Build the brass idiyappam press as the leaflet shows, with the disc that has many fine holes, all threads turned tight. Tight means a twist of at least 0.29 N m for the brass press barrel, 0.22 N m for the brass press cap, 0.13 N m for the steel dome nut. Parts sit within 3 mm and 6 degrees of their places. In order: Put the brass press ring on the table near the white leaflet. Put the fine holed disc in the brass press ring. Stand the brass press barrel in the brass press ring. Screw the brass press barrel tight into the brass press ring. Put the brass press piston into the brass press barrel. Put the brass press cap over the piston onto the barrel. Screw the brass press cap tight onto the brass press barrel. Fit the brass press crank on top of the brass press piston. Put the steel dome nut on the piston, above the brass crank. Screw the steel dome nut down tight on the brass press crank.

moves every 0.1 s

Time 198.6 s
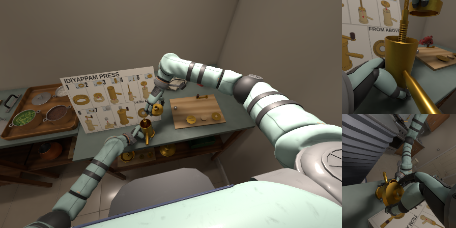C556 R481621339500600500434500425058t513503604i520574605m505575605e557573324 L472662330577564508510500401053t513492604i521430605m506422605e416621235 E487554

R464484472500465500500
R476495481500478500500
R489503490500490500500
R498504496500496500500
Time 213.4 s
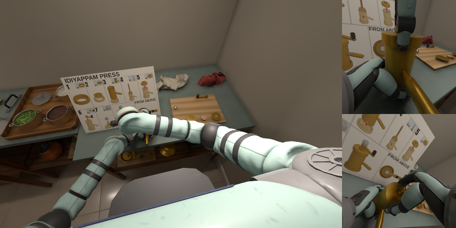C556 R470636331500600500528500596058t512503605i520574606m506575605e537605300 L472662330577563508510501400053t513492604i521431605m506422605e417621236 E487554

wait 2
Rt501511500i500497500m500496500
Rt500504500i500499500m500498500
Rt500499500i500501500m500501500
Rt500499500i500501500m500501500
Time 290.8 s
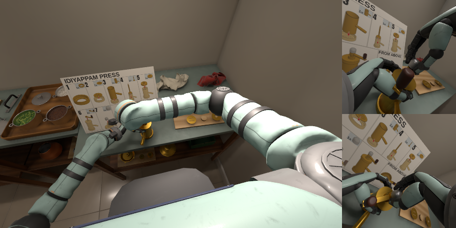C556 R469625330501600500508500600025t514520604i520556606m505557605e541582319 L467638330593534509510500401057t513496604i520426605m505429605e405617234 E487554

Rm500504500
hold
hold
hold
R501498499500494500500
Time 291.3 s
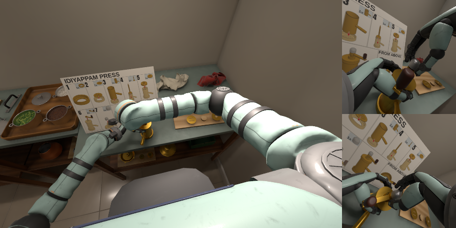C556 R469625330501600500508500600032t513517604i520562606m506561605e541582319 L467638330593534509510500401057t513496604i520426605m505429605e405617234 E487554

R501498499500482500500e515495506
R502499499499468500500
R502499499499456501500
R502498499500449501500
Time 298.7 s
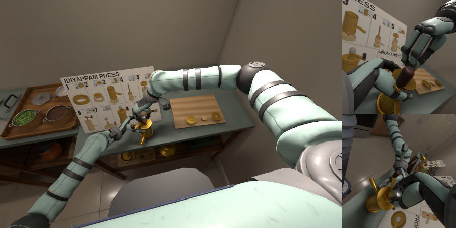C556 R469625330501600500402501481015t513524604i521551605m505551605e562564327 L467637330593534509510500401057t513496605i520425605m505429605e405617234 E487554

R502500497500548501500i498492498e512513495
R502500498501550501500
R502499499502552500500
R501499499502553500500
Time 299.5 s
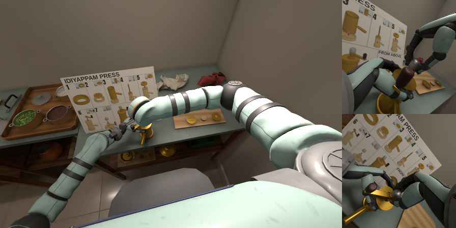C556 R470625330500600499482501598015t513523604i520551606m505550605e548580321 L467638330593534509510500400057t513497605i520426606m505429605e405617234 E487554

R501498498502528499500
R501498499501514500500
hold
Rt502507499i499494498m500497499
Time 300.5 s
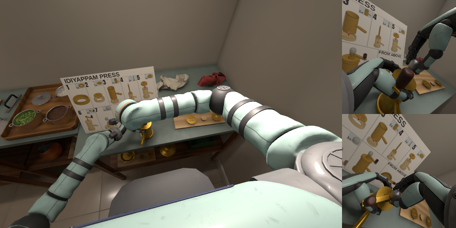C556 R470625330500600500508500600018t513522605i521552606m505552605e542582319 L467638330593534509510500401057t513497605i520426606m505429605e405617234 E487554

R502499499t500498500i500502500m500502500
Rt500497500i500503500m500503500
Rt500494500i500509500m500508500
Rt500496500i499509500m500508500
Rt500498500
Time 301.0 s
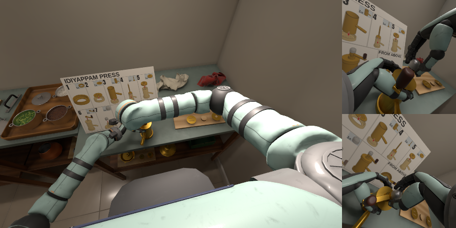C556 R470625330500600500508500600030t512517605i520559606m505559605e542582319 L467638330593534509510500401057t513497605i520426606m505429605e405617234 E487554

Ri500502499
hold
hold
R501498499500496500500
R501498499500485500500
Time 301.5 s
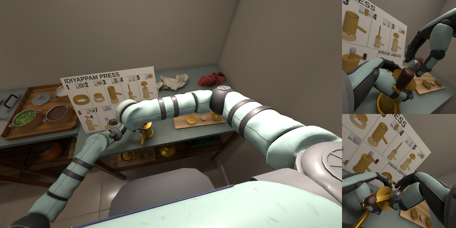C556 R470625330500600500505500600032t512516605i520561605m505561605e542582319 L467638330593534509510500401057t513497605i520426606m505429605e405617234 E487554

R502499499500473500500
R503499499500460500500e533489509
R502499499500450500500
R502498499500447501500
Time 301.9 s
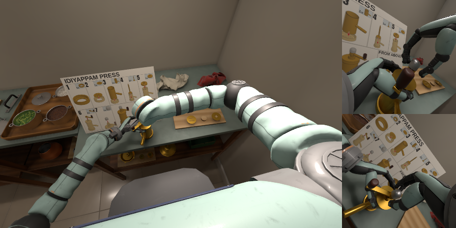C556 R470625330501600500450500587032t512516605i520561605m505561605e555578323 L467638330593534509510500401057t513497605i520426606m505429605e405617234 E487554

R502498500499447501500
R501499499499446500500
R501499499499447500500
R501497500499448501500
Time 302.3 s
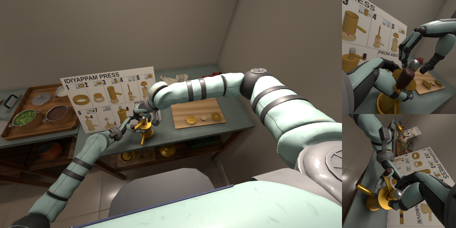C556 R470625329502600501403502523032t512516605i520561605m505561605e564568325 L467638330593534509510500401057t513497605i520426606m505429605e405617234 E487554

R501497502499449501500
R500498501499449501500
R500497499499448501500
R500497498499446501500
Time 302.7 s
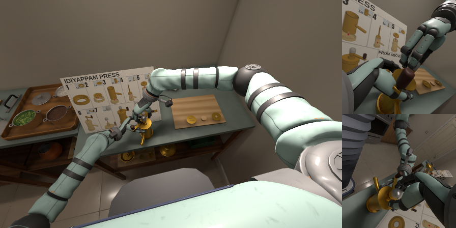C556 R470625330500600501415501447032t512516605i520561605m505561605e557568326 L467638330593534509510500401057t513497605i520426606m505429605e405617234 E487554

R501498498499446500500
R501499498500447500500
R500498499501447500500
R501498499501446500500 Lt499484499
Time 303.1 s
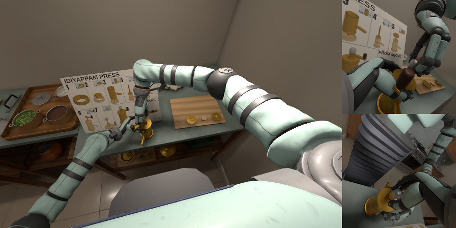C556 R470625330499600499481499402032t512516605i520561605m505561605e536568323 L467638330593534509510500401057t513497605i520426606m505429605e405617233 E487554

R502499499501446499500
R502499499501447499500
R502498499501447499500
R502498499502447500500e472488487
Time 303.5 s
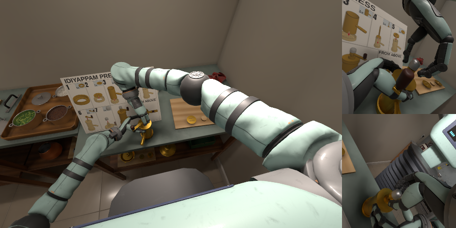C556 R470625330499600498558499419032t512516605i520561605m505561605e516566315 L468638330593534509510500401057t513497604i520426606m505429605e406617234 E487554

R502498499502446500500e483484494
R503498500502446499500e493489498
R502498500501447500500e501493503
R502498500500448500500e508495507
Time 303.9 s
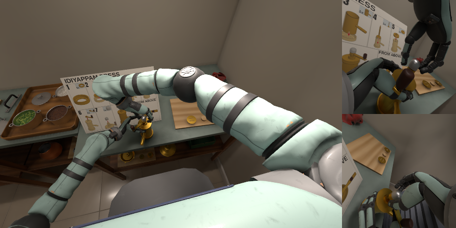C556 R470625330500600499599500488032t512516605i520561605m505561605e514560315 L468638330593534509510500401057t513497604i520426606m505429605e406617234 E487554

R502499499500448500500e514500510
R502499498500447500500
R502499499500450500500
R501498499500459500500
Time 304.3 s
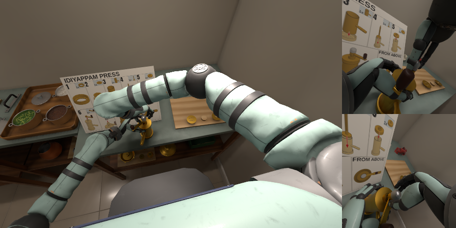C556 R470624330501600499578500563032t512516605i520561605m505561605e523563320 L468637330593534509510500401057t513497604i520426606m505429605e405616234 E487554

R501498499501470500500
R501499499501485501500
R501499499500496500500
hold
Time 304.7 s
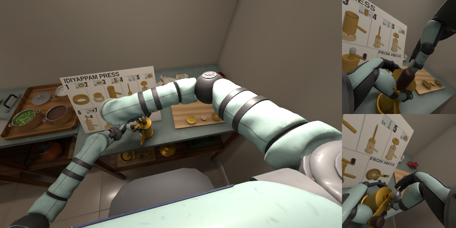C556 R470624330501600500557499582032t512516605i520561605m505561605e528569321 L467637330593534509510500401057t513497604i520426606m505429605e405616234 E487554

hold
hold
hold
Rt500505500i500498500m500496500
Rt500506500i500496500m500495500
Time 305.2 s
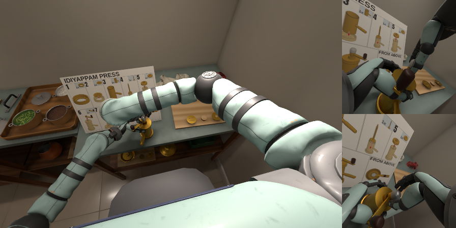C556 R470624330501600500557499582031t512517605i520561605m505561605e529569321 L467637330593534509510500401057t513497604i520426606m505429605e405616234 E487554

Rt500506500m500495500
Rt500505500i500496500m500495500 Lt501484500
Rt500505500i500496500m500495500
Rt500499500i500496501m500495500
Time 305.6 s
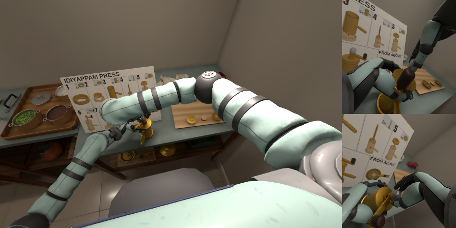C556 R470624330501600500557499582019t513523605i520556605m505554605e529569321 L467637330593534509510500401057t513497604i520426606m505429605e405616234 E487554

Ri500496501m500495500
Ri500495500m501500500
Ri500493499
Ri500493499
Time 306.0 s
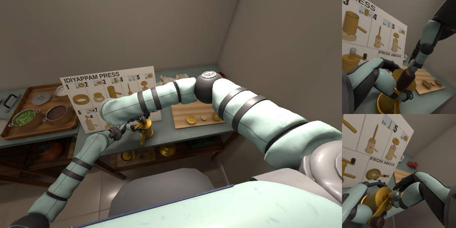C556 R470624330501600500557499582018t512521605i521551606m506552606e529569321 L467637330593534509510500401057t513497605i520426606m505429605e405616234 E487554

Rt501506499i499498499m500497499
Rt501511498i499498499m499494498
R502499499500503501500t501511497
R502499499500513501500i499495499
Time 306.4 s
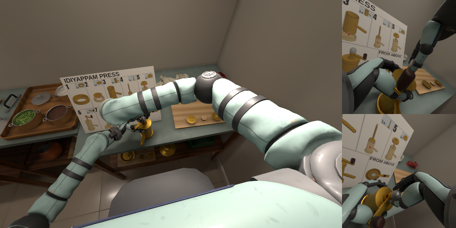C556 R470624330500600500559500581015t512523605i521551606m505551605e528569321 L467637330593534509510500401057t513497605i520426606m505429605e405616234 E487554

R501499499500526500500t501508498
R501499499500540500500i499495498
R501499499500549500500
R501499500500552500500t502510498i499495498m500495498
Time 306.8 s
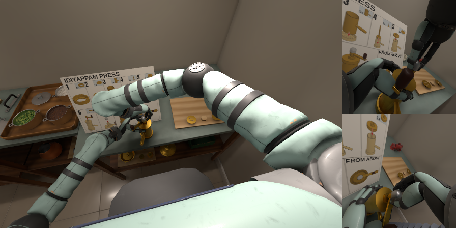C556 R470625330501600500593500537015t512523604i521550605m505551605e518559318 L467637330593534509510500401057t513497605i520426606m505429605e405616234 E487554

R502498500500553500500t502511497
R502498499500553500500t502512497i498494498m500494498
R502498499500552501500e493507495
R502499499500552501500
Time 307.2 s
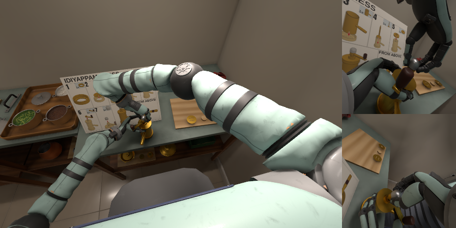C556 R470625330500600500590500457015t512523604i520550605m505551605e512558314 L468637330593534509510500401057t513497605i520426606m505429605e405616234 E487554

R502499499500552500500e512513504
R502499499500553500500e524518511
R503499499500553500500
R503499500500552500500
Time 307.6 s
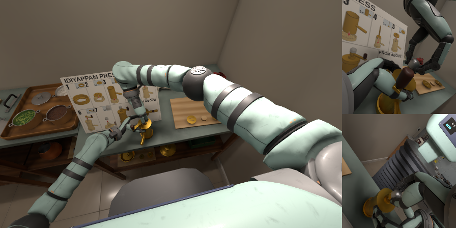C556 R470625330500600500530500405015t512523604i520550605m505551605e522563319 L468637330593534509510500401057t513497605i520426606m505429605e405616234 E487554

R503499499500552500500e549515516
R503499499500553501500
R502499500501553501500
R502499500501553500500
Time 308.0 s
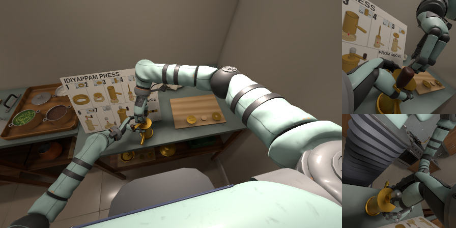C556 R470625330501600500452500412015t512523604i520551605m505551605e544568325 L467637330593534509510500401056t513497605i520426606m505429605e405616234 E487554

R502499500501553501500
R502500500501553501500
R503500499501552500500
R503500498501550501500e520486502
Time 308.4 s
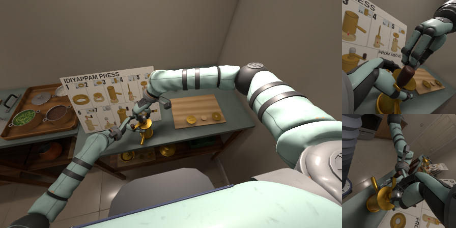C556 R470625330502600500403502476015t512523604i520551605m505551605e561565327 L467637330593534509510500401056t514496605i520426606m505429605e405616234 E487554

R502500497501548501500e514507497
R502500497500549500500e505524493
R501499499501551500500
R501499499502553501500
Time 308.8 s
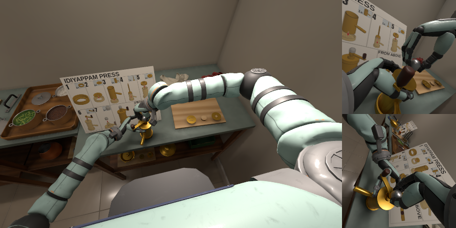C556 R470625330501600499413502550015t512523604i520551605m505551605e563571325 L467637330593534509510500400057t514497605i520426606m505429605e405616234 E487554

R501499499502554500500
R500499499502553500500
R500499499502551499500
R501499498502543499500
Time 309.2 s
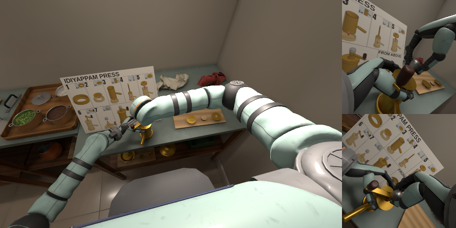C556 R470625330500600499477501597015t512523604i520550605m505551605e549580322 L467637330593534509510500400057t514497605i520426606m505429605e405616234 E487554

R501499498502533499500
R501498499501519500500
hold
Rt501508498i500495499m500495498
